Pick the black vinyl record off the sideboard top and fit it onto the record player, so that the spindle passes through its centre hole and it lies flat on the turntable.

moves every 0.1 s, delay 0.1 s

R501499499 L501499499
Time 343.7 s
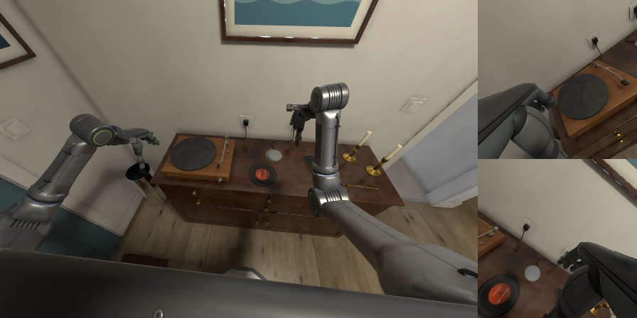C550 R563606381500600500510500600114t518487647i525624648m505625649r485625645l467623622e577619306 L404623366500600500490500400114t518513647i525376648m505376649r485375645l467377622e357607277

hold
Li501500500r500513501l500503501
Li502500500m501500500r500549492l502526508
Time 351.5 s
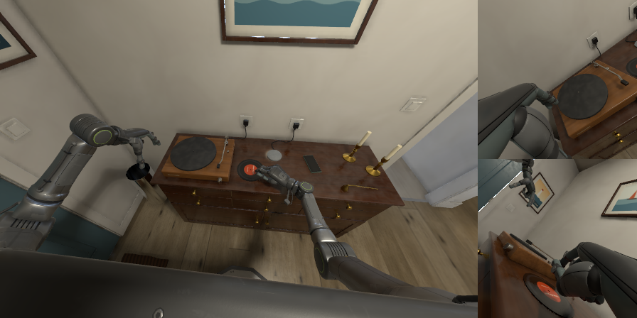C550 R533686381441566547448425541000t543587622i525595649m505568649r489539580l477540574e579644269 L404623366500600500490500400114t518513647i528376648m508376649r488453579l474454571e357607277

R477510511499496499500
R488510505
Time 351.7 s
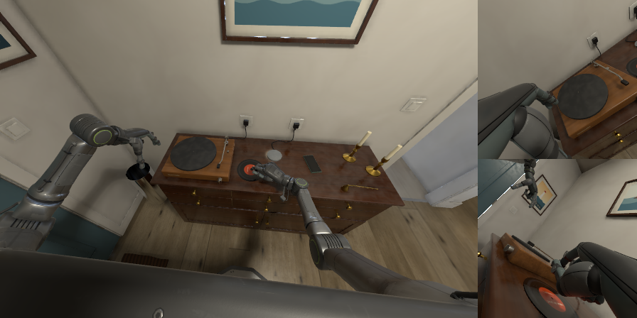C550 R527687384440566544446425539000t543587622i525595649m505568649r489539580l477540574e576641276 L404623366500600500490500400114t518513647i528376648m508376649r488453579l474454571e357607277

hold
hold
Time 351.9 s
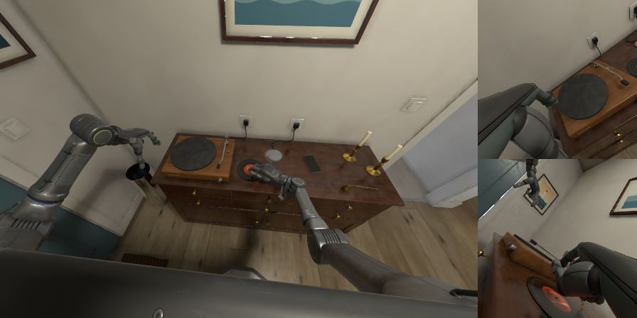C550 R525689385440567543446426539000t543587622i525595649m505568649r489539580l477540574e575640278 L404623366500600500490500400114t518513647i528376648m508376649r488453579l474454571e357607277

hold
hold
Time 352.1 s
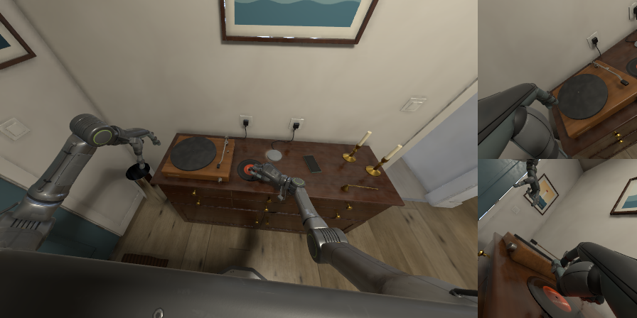C550 R525689385440567543446426539000t543587622i525595649m505568649r489539580l477540574e575640278 L404623366500600500490500400114t518513647i528376648m508376649r488453579l474454571e357607277

hold
hold
R499505502
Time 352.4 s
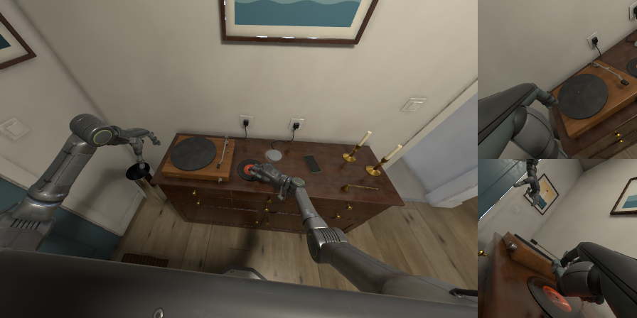C550 R525689385440567543446426539000t543587622i525595649m505568649r489539580l477540574e575640278 L404623366500600500490500400114t518513647i528376648m508376649r488453579l474454571e357607277

R497511505
R496515506
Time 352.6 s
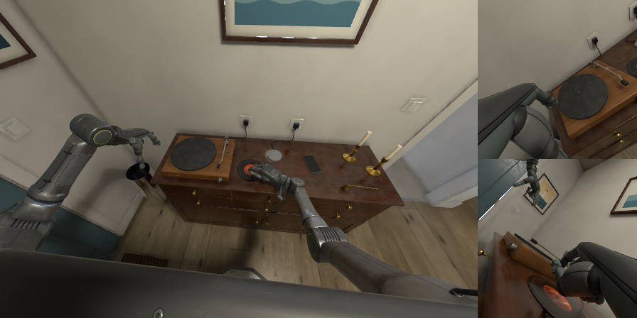C550 R525691386440567543446426539000t543587622i525595649m505568649r489539580l477540574e575639281 L404623366500600500490500400114t518513647i528376648m508376649r488453579l474454571e357607277

R497517505
R498515502
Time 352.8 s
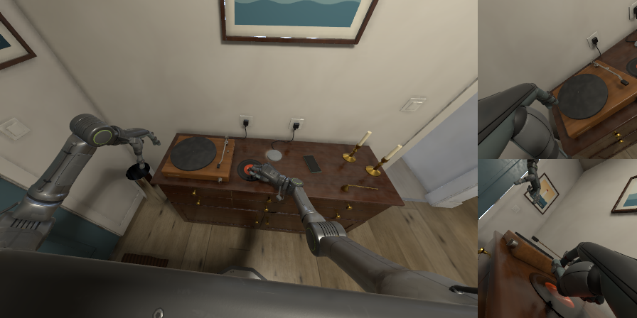C550 R524694387439567543446426539000t543587622i525595649m505568649r489539580l477540574e574636285 L404623366500600500490500400114t518513647i528376648m508376649r488453579l474454571e357607277

R500512500
R501506496
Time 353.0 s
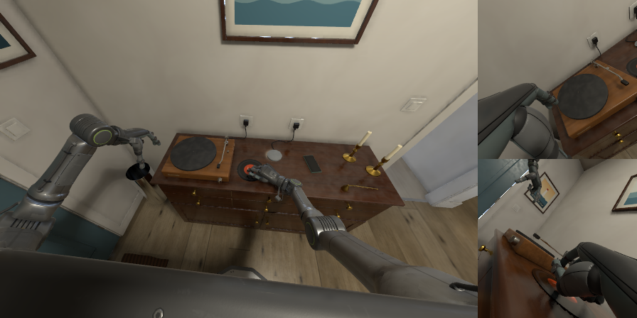C550 R524696387439567543446425539000t543587622i525595649m505569649r489539580l477540574e574634288 L404623366500600500490500400114t518513647i528376648m508376649r488453579l474454571e357607277

R503503491m500499500
R504502486t499500501m500496500
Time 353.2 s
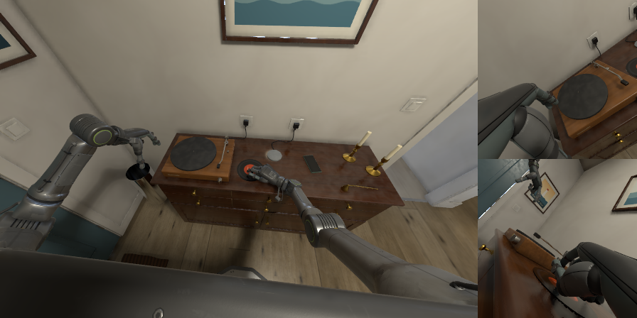C550 R524696387439566544446425539000t543587622i525595649m504571650r489539580l477540574e574635288 L404623366500600500490500400114t518513647i528376648m508376649r488453579l474454571e357607277

R505502481m501492498
R507501475m501490496
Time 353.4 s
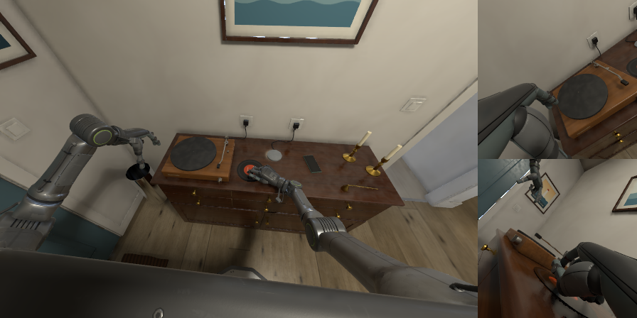C550 R525696385440567544446425539000t542587623i525595649m504572651r489539580l477540574e574637284 L404623366500600500490500400114t518513647i528376648m508376649r488453579l474454571e357607277

R509502471m501489496
R510502468t499500500
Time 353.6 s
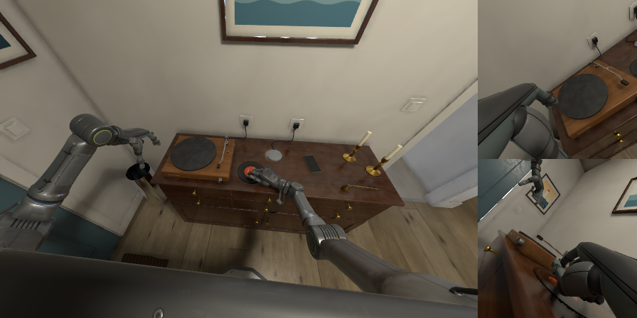C550 R526696381440567544446425538000t542587623i525595649m505571651r489539580l477540574e575641277 L404623366500600500490500400114t518513647i528376648m508376649r488453579l474454571e357607277

R510502467
R510503467
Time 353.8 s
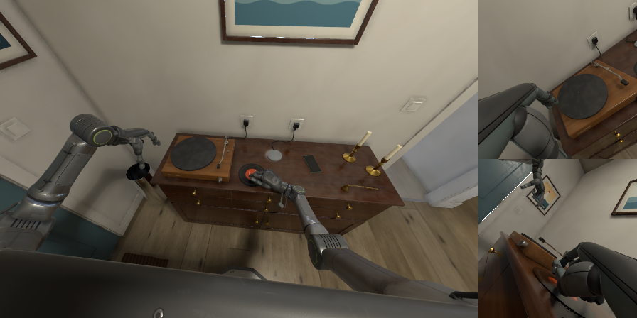C550 R527696376440567544446425538000t542587623i525595649m505570651r489539580l477540574e575644271 L404623366500600500490500400114t518513647i528376648m508376649r488453579l474454571e357607277

R510503467
R509503470t499500500
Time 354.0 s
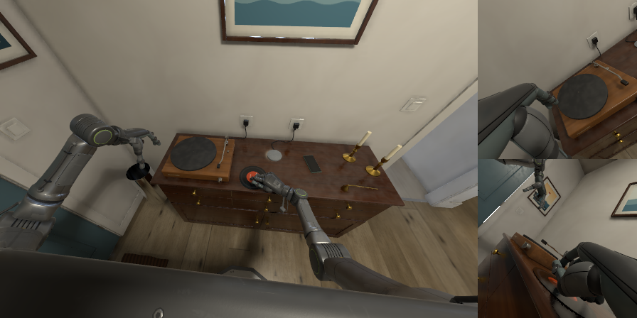C550 R528696371440567544446425538000t541587623i525595649m505570651r489539580l477540574e576646265 L404623366500600500490500400114t518513647i528376648m508376649r488453579l474454571e357607277

R509503473
R507503479
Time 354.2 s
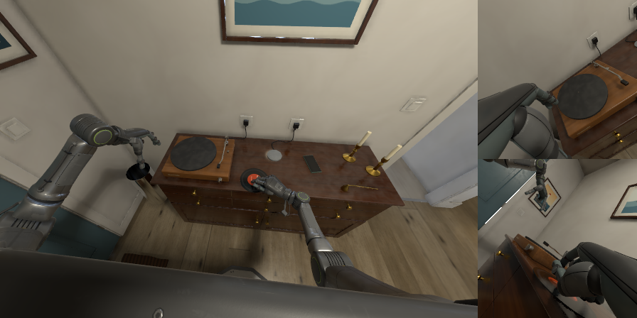C550 R530696367440566544446425538000t541587623i525595649m505570651r489539580l477540574e576648260 L404623366500600500490500400114t518513647i528376648m508376649r488453579l474454571e357607278

R506502484
R504499489
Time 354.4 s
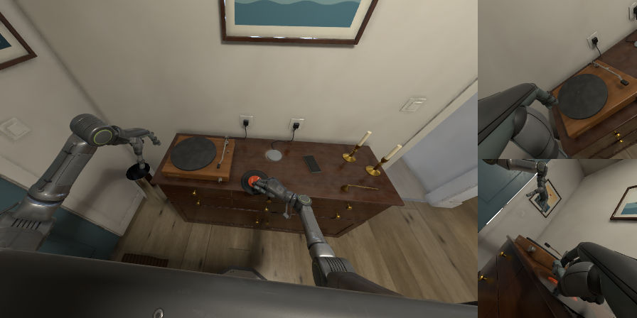C550 R530696364440566544446425538000t541588623i525595649m505570651r489539580l477540574e576649257 L404623366500600500490500400114t518513647i528376648m508376649r488453579l474454571e357607278

R503493491
R501482484
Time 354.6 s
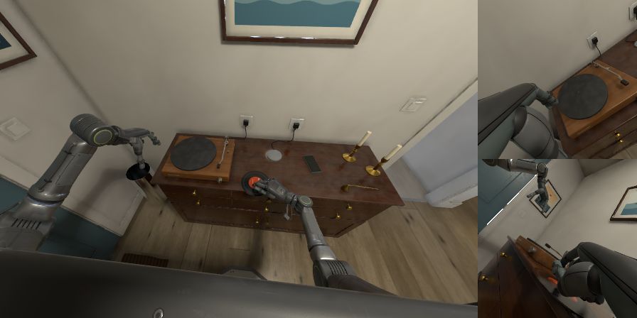C550 R531695363440567544446425539000t541588623i525595649m505566649r489539580l477540574e577649255 L404623366500600500490500400114t518513647i528376648m508376649r488453579l474454571e357607277

R499472476
R499475478m500499499
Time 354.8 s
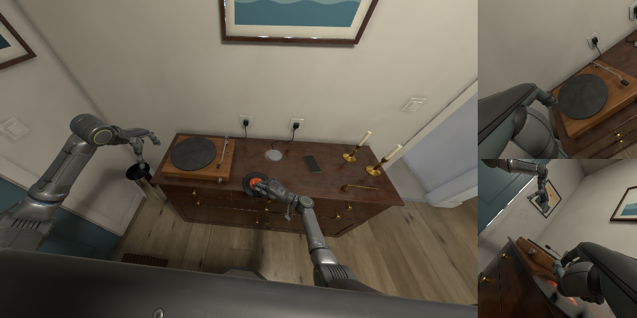C550 R530692359440567543445426539000t541587623i525595649m505561647r489539580l477540574e576651250 L404623366500600500490500400114t518513647i528376648m508376649r488453579l474454571e357607277

R500484486
hold
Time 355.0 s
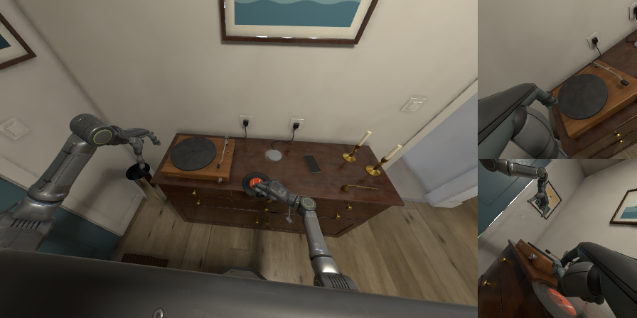C550 R530689357440567543445426539000t541588623i525595649m505561647r489539580l477540574e575651247 L404623366500600500490500400114t518513647i528376648m508376649r488453579l474454571e357607278

hold
hold
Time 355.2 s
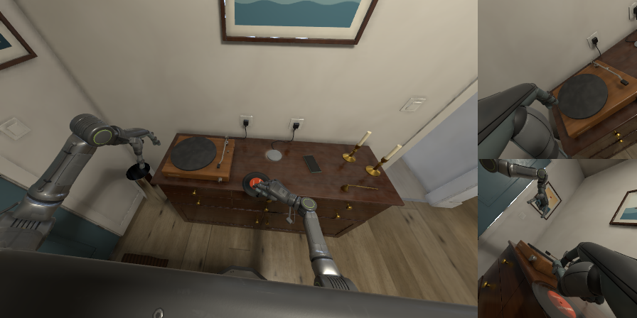C550 R530688356440567543445426539000t541588623i525595649m505561647r489539580l477540574e575652246 L404623366500600500490500400114t518513647i528376648m508376649r488453579l474454571e357607278

hold
R501489495502502501500t480451524i503482500m502516502r499506499l499504498
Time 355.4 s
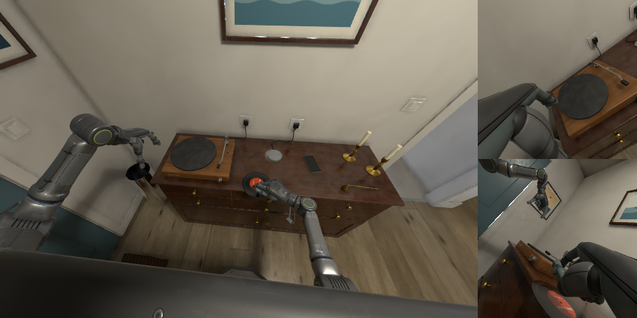C550 R530688356440567543446426539000t541588623i525595649m505561647r489539580l477540574e575651245 L404623366500600500490500400114t518513647i528376648m508376649r488453579l474454571e357607277

R502479490503503502500t480448525i503485500m502519502
R504468481507507505500t482459516
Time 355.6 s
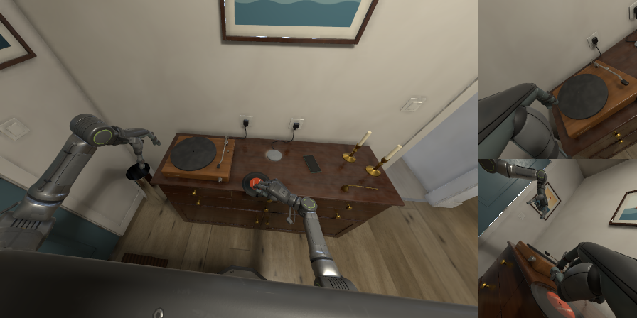C550 R531685355440566545447425539010t526550644i528581649m507575648r489544579l475543572e575652243 L404623366500600500490500400114t518513647i528376648m508376649r488453579l474454571e357607277

R506464473510509508500t492481504r500502500l500502500
R507477465513511511500r500502500
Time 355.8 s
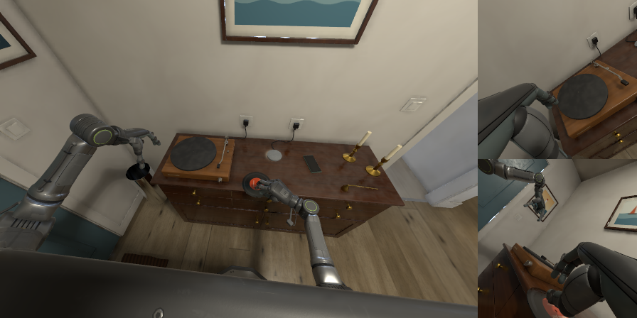C550 R531679352440562551451421538027t519536648i528580649m507580649r488545579l475544572e573653236 L404623366500600500490500400114t518513647i528376648m508376649r488453579l474454571e357607277

R508496462514512513500
R509517463514514513500r500502500l500501499
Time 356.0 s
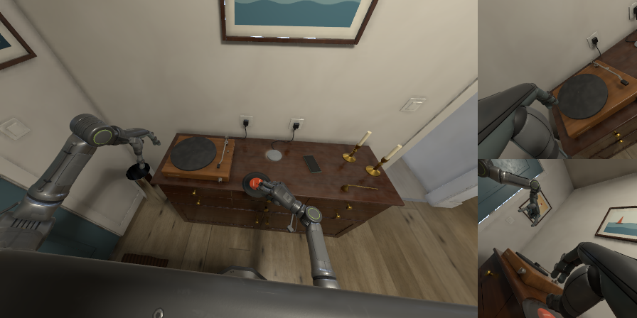C550 R532677346440553559459415534030t518532648i528580649m507580649r489546579l475545572e571653228 L404623366500600500490500400114t518513647i528376648m508376649r488453579l474454571e357607278

R509529466513515513500
R510536471512517512500
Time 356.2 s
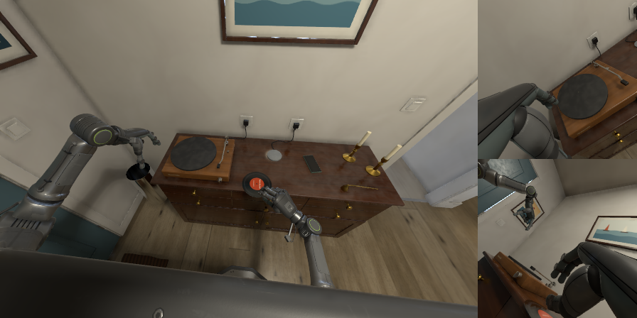C550 R534680341441544568468410530031t518532648i528580649m507580649r489547579l475546572e568653222 L404623366500600500490500400114t518513647i528376648m508376649r488453579l474454571e357607278

R510538478511517512500
R510537492510516511500
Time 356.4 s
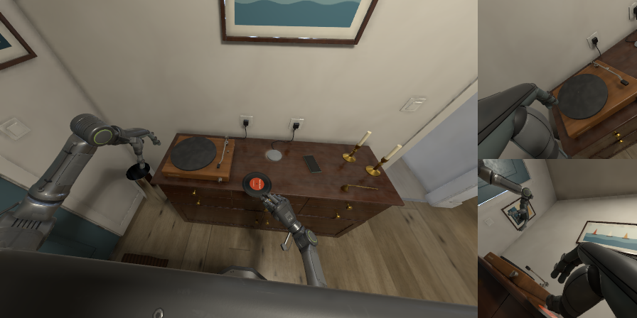C550 R536686337445535576478406527031t518532648i528580649m507580649r489548579l475546571e566653220 L404623366500600500490500400114t518513647i528376648m508376649r488453579l474454571e357607278

R510533506510514509500
R509526517508512507500
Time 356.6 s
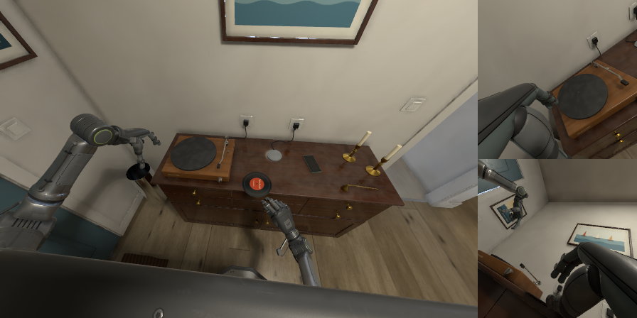C550 R537692338450527582486404523031t518532648i528580649m507580649r489548579l475546571e566653224 L404623367500600500490500400114t518513647i528376648m508376649r488453579l474454571e357607278

R508519522506509504500
R506511520503506502500
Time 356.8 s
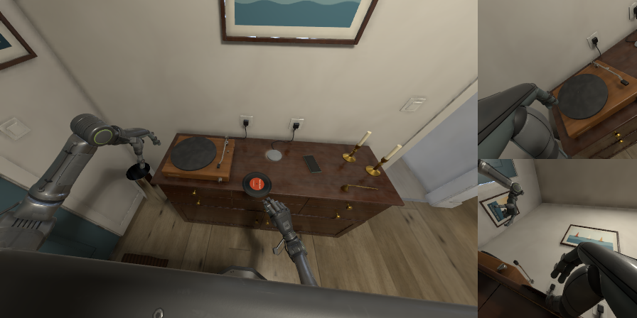C550 R539695341454522586490402519031t518532648i528580649m507580649r489548579l475546571e567653232 L404623366500600500490500400114t518513647i528376648m508376649r488453579l474454571e357607278

R504505512
hold
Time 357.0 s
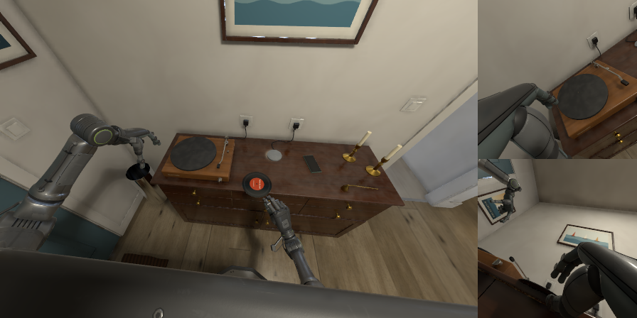C550 R540696344456520588491402518031t518532648i528580649m507580649r489548579l475546571e567653237 L404623366500600500490500400114t518513647i528376648m508376649r488453579l474454571e357607277

hold
hold
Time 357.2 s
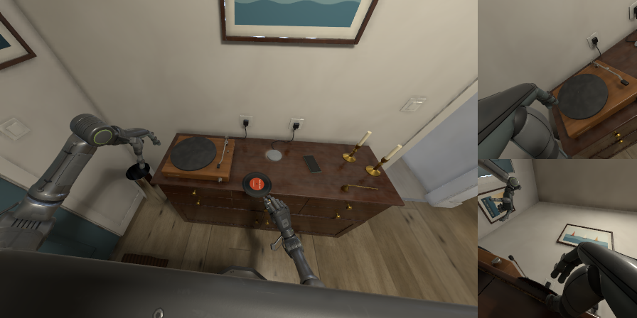C550 R540697344457521588491402518031t518532648i528580649m507580649r489548579l475546571e567653237 L404623366500600500490500400114t518513647i528376648m508376649r488453579l474454571e357607278

hold
hold
hold
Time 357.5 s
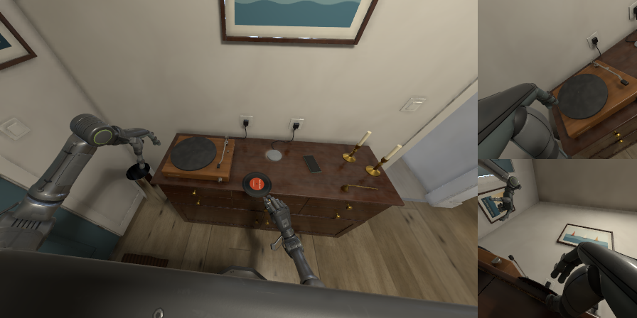C550 R540697344457521588491402519031t518532648i528580649m507580649r489548579l475546571e567653237 L404623366500600500490500400114t518513647i528376648m508376649r488453579l474454571e357607278

R500500500
hold
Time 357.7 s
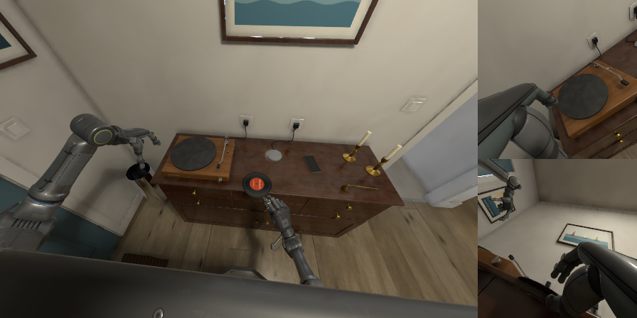C550 R540697344457521588491402519031t518532648i528580649m507580649r489548579l475546571e567653237 L404623366500600500490500400114t518513647i528376648m508376649r488453579l474454571e357607278

hold
hold
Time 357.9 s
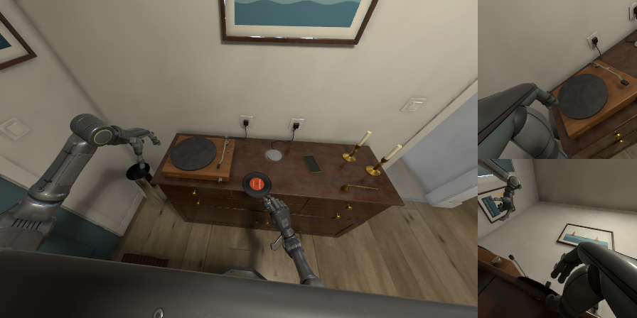C550 R540697345457521588491402519031t518532648i528580649m507580649r489548579l475546571e567653238 L404623366500600500490500400114t518513647i528376648m508376649r488453579l474454571e357607278

R500499500t500501500i500501500
R499499506t500505500i500497500m500497500
R498500514t500506500i500496500m500496500
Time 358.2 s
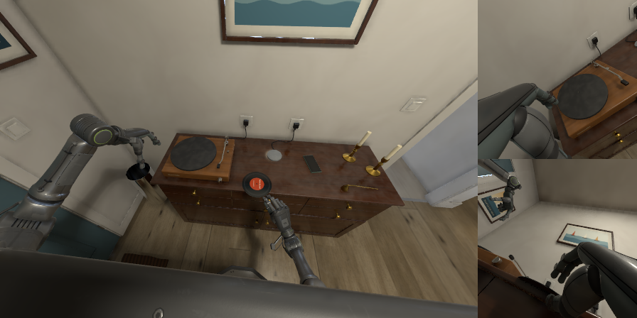C550 R540697345457521588491402519030t518532648i528580649m507580649r489548579l475546571e567653238 L404623366500600500490500400114t518513647i528376648m508376649r488453579l474454571e357607278

R497500519t500505500i500496500m500496500
R497500521i500496500m500496500
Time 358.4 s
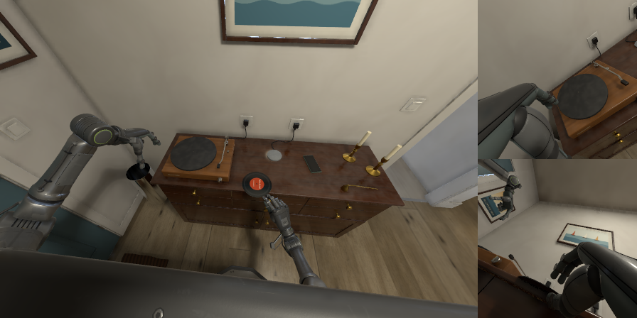C550 R539697347457521588491402519023t518537648i528577649m507577649r489548579l475546571e567652243 L404623366500600500490500400114t518513647i528376648m508376649r488453579l474454571e357607278

R498500518t500503499i500499500m500499500l500500499
R498499514t501511497i499495499m500496499r500501497l500501497
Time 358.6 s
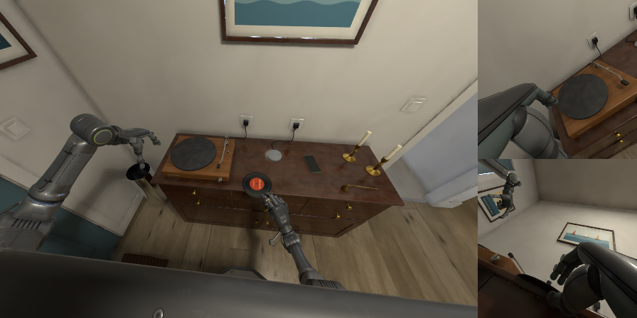C550 R538697351457521588491402519019t518538648i528575649m507575649r489548579l475546571e567651247 L404623366500600500490500400114t518513647i528376648m508376649r488453579l474454571e357607278

R499499508t500499500i500498500m500499500r499500500l500501500
Rt500503499m500498499r499500500l501500500
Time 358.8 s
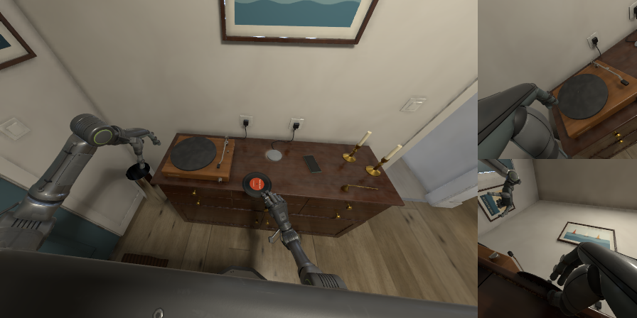C550 R538697353457521588491402519011t519544646i528573649m507573648r489548577l474547570e568651249 L404623366500600500490500400114t518513647i528376648m508376649r488453579l474454571e357607277

Rt499495502m500500501r500500501l500499501
R501499500t500497501
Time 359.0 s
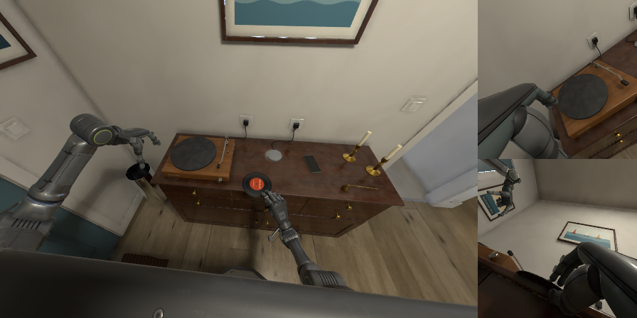C550 R538697354457521588491402519013t518542647i528573649m507572648r488548578l475547570e568651249 L404623366500600500490500400114t518513647i528376648m508376649r488453579l474454571e357607277

hold
hold
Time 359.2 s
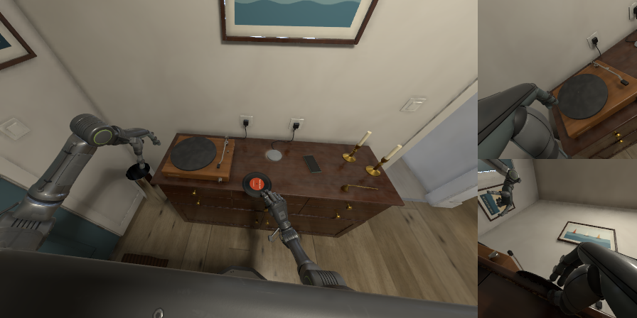C550 R538697354457521588491402519016t518539648i528573649m507573649r488548578l474546571e568651250 L404623366500600500490500400114t518513647i528376648m508376649r488453579l474454571e357607278

Rt500504500i500497500m500496500
Rt500505500i500496500m500495500
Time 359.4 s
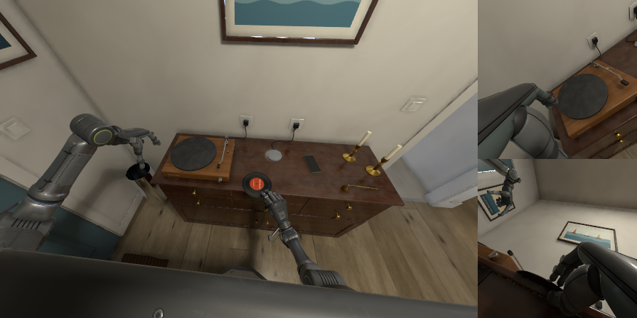C550 R538697354457521588491402519016t518539648i528573649m507573649r488548578l474546571e568651250 L404623366500600500490500400114t518513647i528376648m508376649r488453579l474454571e357607277

Rt500505500i500495500m500494500
Rt500505500i500495500m500494500
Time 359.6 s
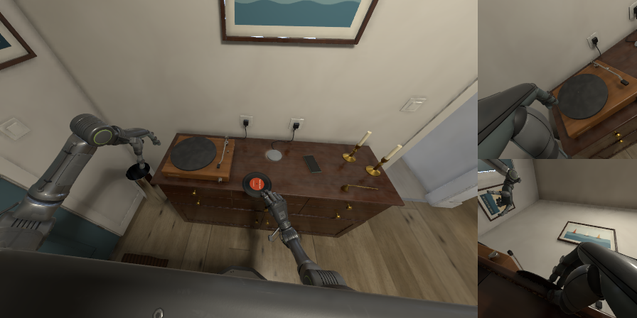C550 R538697354457521588491402519009t518543648i528570649m507569649r488548578l474546571e568651250 L404623366500600500490500400114t518513647i528376648m508376649r488453579l474454571e357607277

Rt500504500i500495500m500494500
Rt500504500i500495500m500499499
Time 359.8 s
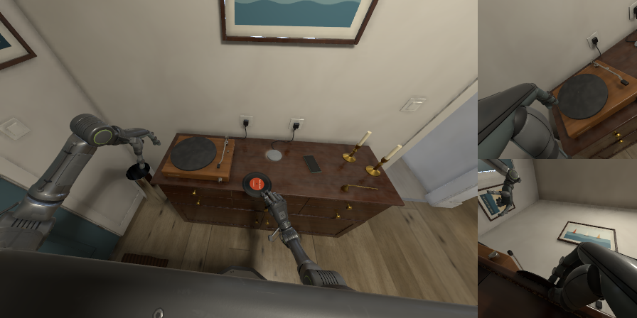C550 R538697354457521588491402519003t518546648i528566649m507566650r488548578l474546571e568651250 L404623366500600500490500400114t518513647i528376648m508376649r488453579l474454571e357607277

Rt500505500i500495500m500500499
Rt500505498i499498499m500495498
